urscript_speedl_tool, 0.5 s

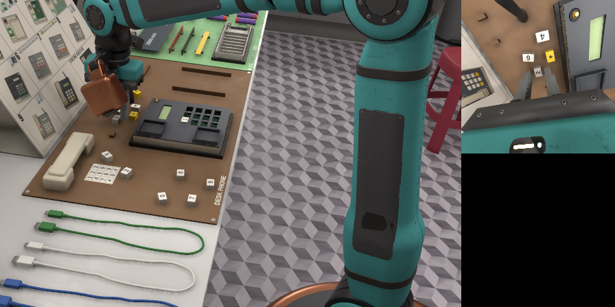R -197 608 1007, 0 100 0, 98 0 -20, 26. Camera 635, 5 57 82, 100 -8 0

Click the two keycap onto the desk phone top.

speedl(in_tool([0.000, 0.000, 0.006, 0.00, 0.00, 0.00]), a=5)
rq_move(255)
